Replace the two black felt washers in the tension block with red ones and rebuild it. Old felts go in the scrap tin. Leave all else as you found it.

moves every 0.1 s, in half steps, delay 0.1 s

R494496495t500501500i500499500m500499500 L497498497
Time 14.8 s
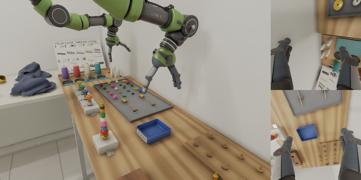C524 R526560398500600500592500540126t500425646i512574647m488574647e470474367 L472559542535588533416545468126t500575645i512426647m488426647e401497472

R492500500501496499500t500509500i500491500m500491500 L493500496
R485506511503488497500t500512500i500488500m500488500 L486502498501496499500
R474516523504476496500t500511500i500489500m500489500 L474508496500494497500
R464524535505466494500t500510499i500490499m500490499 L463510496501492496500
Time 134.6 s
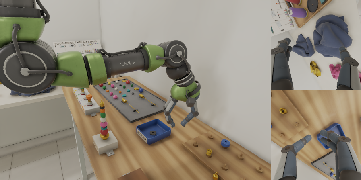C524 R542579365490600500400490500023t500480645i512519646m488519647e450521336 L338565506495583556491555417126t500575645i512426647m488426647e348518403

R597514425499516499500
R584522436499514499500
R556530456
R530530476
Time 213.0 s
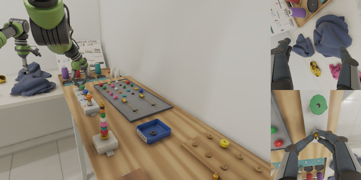C524 R421587471492600495417491445007t500488645i512513646m488509647e436506384 L338565506495583556491555417126t500575645i512426647m488426647e348518403

Rt500499500i500501500m500495500
Rt500502499i500499499m500499499
Rt500506497i500496498m500497498
Rt500507497i500495498
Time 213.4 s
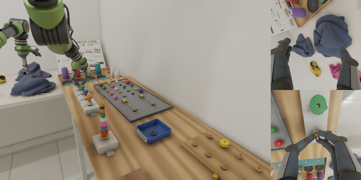C524 R421587471492600495417491445004t500489645i512513646m488507646e436506384 L338565506495583556491555417126t500575645i512426647m488426647e348518403

R501496496
R501490496i500495499
R501482496t500504499i500494498m500498499
R500474497
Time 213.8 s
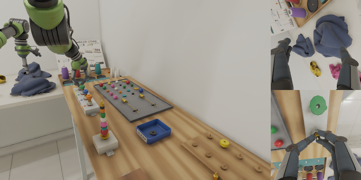C524 R421585471492600495417491445002t500490644i512512646m488506646e436506384 L338565506495583556491555417126t500575645i512426647m488426647e348518403

R500462497m500497499
R501448499t500505498
R511442491i500494498
R526446477500502500500
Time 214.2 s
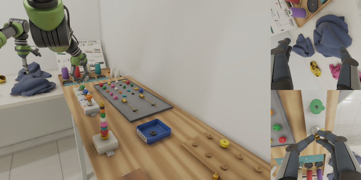C524 R421578471492600496417491445001t500490644i512512646m488506646e437508382 L338565506495583556491555417126t500575645i512426647m488426647e348518403

R547460456500506500500t500506498i500493498
R572478435500510500500m500497499
R593494417499514501500t500507497i500492497m500496498
R603504410499516501500
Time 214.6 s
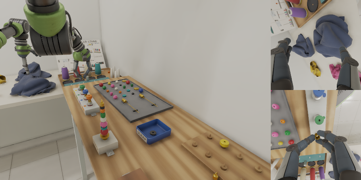C524 R432573461492600496414491449001t500491644i512512646m488505646e442514371 L338565506495583556491555417126t500575645i512426647m488426647e348518403

R605506407499516499500
R604506408499514499500i500491497m500497499
R603506407499514499500
R604506408500514500500
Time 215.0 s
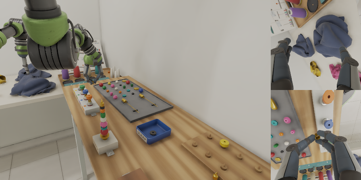C524 R450574446491600496410491457000t500491644i512512646m488505645e449519354 L338565506495583556491555417126t500575645i512426647m488426647e348518403

R603506407500516500500
R605504407500516500500
R605504407499516499500
R604506408500514497500
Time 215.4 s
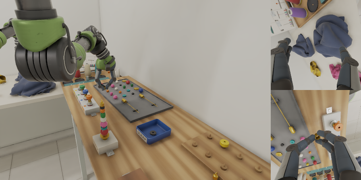C524 R468575430490600497407490466000t500491644i512511646m488505645e451521339 L338565506495583556491555417126t500575645i512426647m488426647e348518403

R603506407500514497500
R601506408500514497500
R604506408499516499500
R604506408499516499500
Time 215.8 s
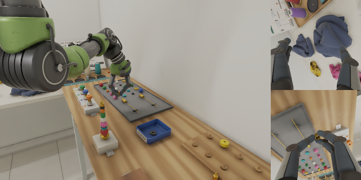C524 R486576414491600498404490474000t500491644i512511646m488505645e449520328 L338565506495583556491555417126t500575645i512426647m488426647e348518403

R604506408500516500500
R604506408501514499500
R604506408500514497500
R604504408500514497500i500490496
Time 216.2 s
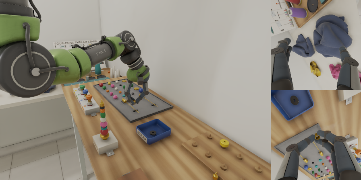C524 R505577398490600499402490483000t500491644i512511646m488505645e444520325 L338565506495583556491555417126t500575645i512426647m488426647e348518403

R604504408499514499500
R604506408499516499500
R604506408499516499500
R606506409499516499500
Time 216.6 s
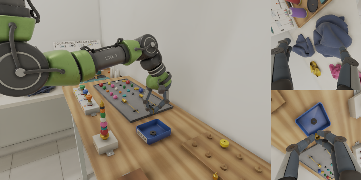C524 R523578383490600500401490493000t500491644i512511646m488505645e442520329 L338565506495583556491555417126t500575645i512426647m488426647e348518403

R606506409499514499500
R606504409500514497500
R605504407500514497500
R605504407499514499500
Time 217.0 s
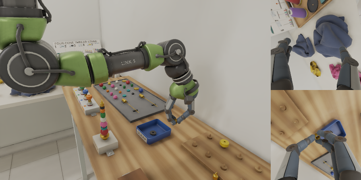C524 R541579367490600501400490501000t500491644i512511646m488505645e449521335 L338565506495583556491555417126t500575645i512426647m488426647e348518403

R601510411499514499500
R593518417499514499500t500506498m500498500
R573526434499512499500
R546532458
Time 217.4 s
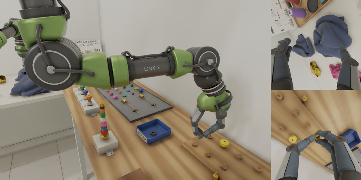C524 R558582353490600501401490510000t500491645i512511646m488505646e461520338 L338565506495583556491555417126t500575645i512426647m488426647e348518403

R520528481
hold
R500504497t500507497i500489495
hold
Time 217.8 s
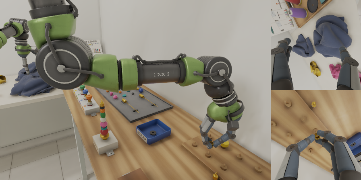C524 R560586351491600501401491511000t500491645i512511646m488505646e463520338 L338565506495583556491555417126t500575645i512426647m488426647e348518403

hold
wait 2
R497500500
hold
hold
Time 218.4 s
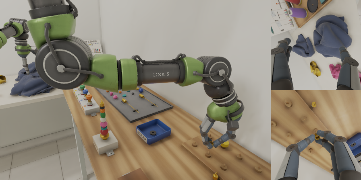C524 R560586351491600501401491511000t500491645i512511646m488505646e463520338 L338565506495583556491555417126t500575645i512426647m488426647e348518403

R497498500
hold
hold
hold
R500508497
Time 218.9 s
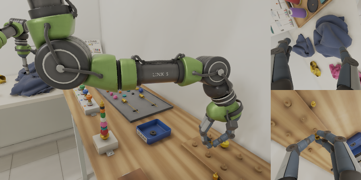C524 R560586351491600501401491511000t500491645i512511646m488505646e463520338 L338565506495583556491555417126t500575645i512426647m488426647e348518403

R500518497
R500528497
R501530499
R500528500
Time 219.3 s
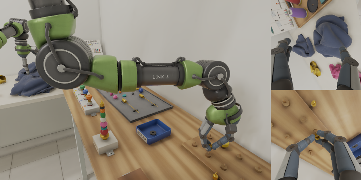C524 R560590351491600501401491511000t500491645i512511646m488505646e464520338 L338565506495583556491555417126t500575645i512426647m488426647e348518403

R500522500
R499516499
R499512499
R500508497
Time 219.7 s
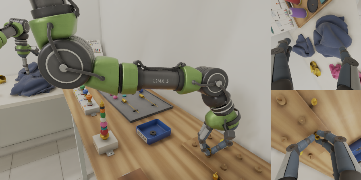C524 R560594351491600501401491511000t500491645i512511646m488505646e464520338 L338565506495583556491555417126t500575645i512426647m488426647e348518403

hold
hold
hold
R499500499t500505498i500492497
Rt500502499i500497499m500499500
